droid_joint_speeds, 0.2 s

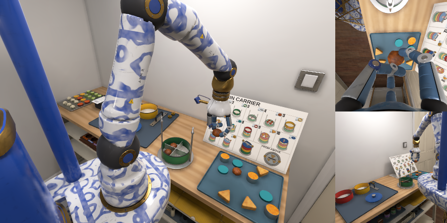R joints 0 12 -7 116 2 51 8, 442 -41 241, 1 0 -100, 96 -27 1, 36, tips 0 23 115, 24 13 147, -24 13 147. Torso joints 580. Base. Camera -55 -352 648, 54 68 -50, 78 -63 0

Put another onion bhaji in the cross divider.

[-0.42, -0.21, 0.18, 0.08, -0.05, 0.17, 0.88, 0.85, 0.000, 0.000, 0.000, 0.000, 0.000, 0.000, 0.000, 0.000, 0.000, 0.000, 0.000, 0.000, 0.00]
